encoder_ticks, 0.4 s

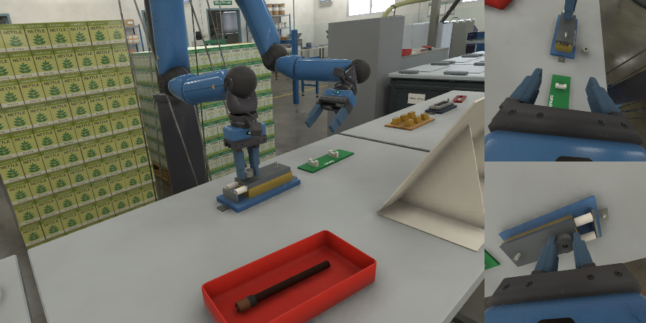R joints 25 -14 113 0 -99 -169, 322 -330 72, 0 0 -100, -59 -81 1, 29. L joints -14 17 70 53 -98 81, 445 -60 129, -36 -73 -59, -90 44 0, 80. Torso joints 841. Base. Camera 667 -1016 390, -43 83 -35, 90 43 -8
2332,1889,3329,2045,925,124,29,1885,2245,2848,2654,931,2973,80,841,0,0,2048

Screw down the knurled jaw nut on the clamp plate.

2333,1889,3329,2046,927,457,20,1885,2245,2848,2654,931,2974,80,841,0,0,2048
